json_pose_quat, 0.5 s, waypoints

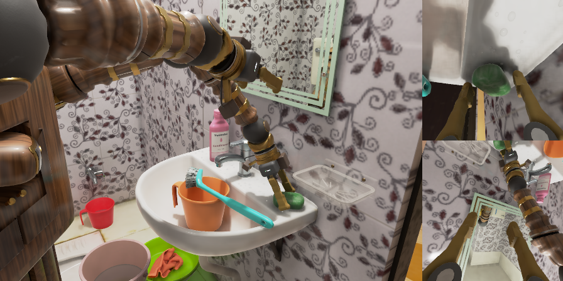R 514 254 1068, 44 79 -42, -87 49 0, 60. L 611 398 722, 45 -12 -88, 26 97 0, 76. Camera 505 -369 1182, -13 92 -36, 99 14 0
{"right": {"position": [0.514, 0.254, 1.068], "rotation": [0.464, -0.427, 0.727, 0.272], "gripper": 0.060}, "left": {"position": [0.611, 0.398, 0.722], "rotation": [0.238, 0.126, 0.962, -0.032], "gripper": 0.076}}

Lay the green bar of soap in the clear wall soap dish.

{"right": {"position": [0.514, 0.254, 1.069]}, "left": {"position": [0.614, 0.397, 0.717], "rotation": [0.239, 0.126, 0.962, -0.032]}}
